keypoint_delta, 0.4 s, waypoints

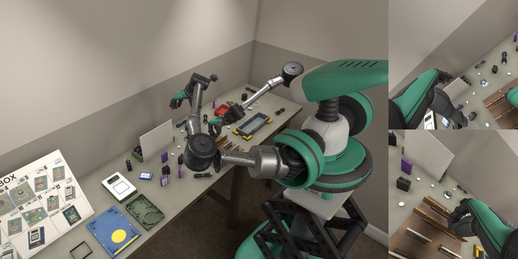R 102 877 1050, 0 100 0, -72 0 69, 0, tips 15 43 124, 23 54 125, 6 52 125, -10 42 58, -22 41 52. L -40 695 1018, 0 100 0, 67 0 -74, 96, tips 15 12 123, 21 -106 124, 4 -106 125, -13 -107 122, -28 -104 102. Base. Camera 964, 0 62 78, 100 0 0

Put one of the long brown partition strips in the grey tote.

R499512500508500494492500510t500489501i501505500m500508500r500498507l501497507 L500500500500500500500500500
